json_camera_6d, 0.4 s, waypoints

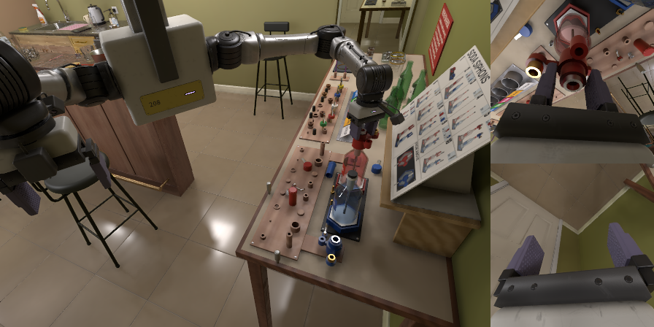R -272 38 410, 10 76 65, 90 -35 27, 94. L 371 -101 842, 10 76 65, -95 27 -17, 43. Base. Camera 751, -10 -76 -65
{"right": {"position": [-0.272, 0.038, 0.410], "rotation": [-0.434, -0.550, 0.714, 0.895, -0.353, 0.272], "gripper": 0.094}, "left": {"position": [0.371, -0.101, 0.842], "rotation": [0.305, 0.594, -0.744, -0.947, 0.272, -0.171], "gripper": 0.043}, "base": [0.000, 0.000, 0.000]}

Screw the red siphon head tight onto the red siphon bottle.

{"right": {"position": [-0.272, 0.039, 0.410], "rotation": [-0.434, -0.550, 0.714, 0.895, -0.353, 0.272], "gripper": 0.094}, "left": {"position": [0.371, -0.103, 0.839], "rotation": [0.786, 0.339, -0.517, -0.610, 0.560, -0.560], "gripper": 0.043}, "base": [0.000, 0.000, 0.000]}
